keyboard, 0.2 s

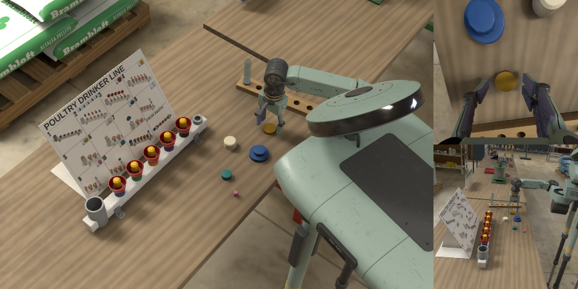R 183 1493 1234, 0 100 0, -77 0 63, 65. Base. Camera 1528, 0 79 61, 100 0 0

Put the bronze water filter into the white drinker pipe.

> f6 w1
